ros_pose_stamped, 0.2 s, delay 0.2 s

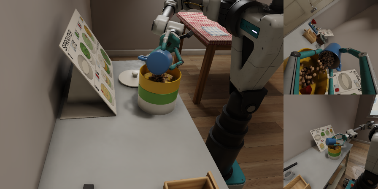R 378 39 1047, 34 94 -3, 82 -28 50, 70, tips 0 -40 199, 35 20 200, -38 23 199. Camera 504 636 1336, -9 -81 -58, -100 7 6
pose: {position: {x: 0.3781, y: 0.0393, z: 1.0467}, orientation: {x: -0.461, y: -0.550, z: -0.656, w: 0.237}}
gripper: {position: 0.0701}
thumb: {thumb_x: 0.0000, thumb_y: -0.0397, thumb_z: 0.1988}
index: {index_x: 0.0352, index_y: 0.0198, index_z: 0.1998}
middle: {middle_x: -0.0378, middle_y: 0.0230, middle_z: 0.1995}

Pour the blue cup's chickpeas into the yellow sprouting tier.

pose: {position: {x: 0.3744, y: 0.0327, z: 1.0508}, orientation: {x: -0.416, y: -0.496, z: -0.716, w: 0.260}}
gripper: {position: 0.0552}
thumb: {thumb_x: 0.0000, thumb_y: -0.0164, thumb_z: 0.1940}
index: {index_x: 0.0064, index_y: 0.0031, index_z: 0.1917}
middle: {middle_x: -0.0062, middle_y: 0.0037, middle_z: 0.1917}
